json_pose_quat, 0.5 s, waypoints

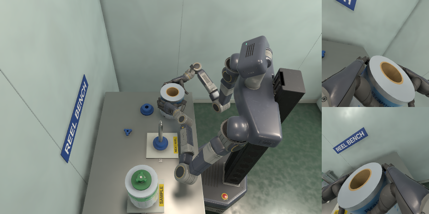R 406 -227 154, 2 91 -42, 100 -3 0, 96, tips 15 -36 106, 21 130 107, 4 130 108, -13 131 104, -30 124 85. L 410 -159 153, -2 -90 -43, -100 2 0, 96, tips 15 37 106, 21 -130 107, 4 -130 108, -13 -131 104, -31 -124 84. Base. Camera 288 774 1311, 12 -59 -79, -98 -21 0
{"right": {"position": [0.406, -0.227, 0.154], "rotation": [0.375, -0.604, -0.589, -0.385], "gripper": 0.096, "thumb": [0.015, -0.036, 0.106], "index": [0.021, 0.130, 0.107], "middle": [0.004, 0.130, 0.108], "ring": [-0.013, 0.131, 0.104], "little": [-0.030, 0.124, 0.085]}, "left": {"position": [0.410, -0.159, 0.153], "rotation": [0.382, 0.591, -0.605, 0.373], "gripper": 0.096, "thumb": [0.015, 0.037, 0.106], "index": [0.021, -0.130, 0.107], "middle": [0.004, -0.130, 0.108], "ring": [-0.013, -0.131, 0.104], "little": [-0.031, -0.124, 0.084]}, "base": [0.000, 0.000, 0.000]}

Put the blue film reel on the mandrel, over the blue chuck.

{"right": {"position": [0.406, -0.206, 0.155], "thumb": [0.015, -0.036, 0.107], "middle": [0.004, 0.129, 0.109], "little": [-0.031, 0.126, 0.084]}, "left": {"position": [0.409, -0.180, 0.153], "middle": [0.004, -0.130, 0.109], "little": [-0.031, -0.126, 0.083]}}
